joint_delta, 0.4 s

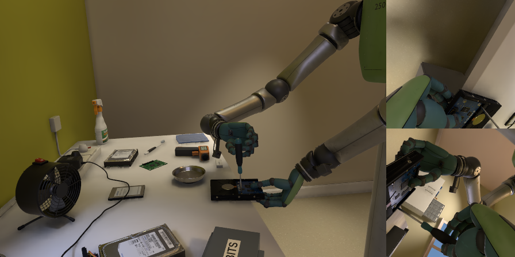R joints 40 18 -42 50 -53 82 -8, 581 -16 136, 45 89 -9, -89 46 2, 13, tips 13 30 126, 21 58 124, 3 58 123, -12 66 122, -27 70 109. L joints 63 15 -126 87 -9 -52 -80, 527 -25 4, 84 -54 -6, -4 -18 98, 10, tips 16 -30 126, 22 -57 124, 5 -54 121, -12 -53 120, -28 -62 109. Camera 878 607 373, -25 -94 -24, -96 27 -4

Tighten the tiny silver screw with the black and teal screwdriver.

R349553554741461219577487t504528490i499487495m501489495r500500501l500500500 L499499499498501500500490t501477493i499510496m499504498r500500500l500499500
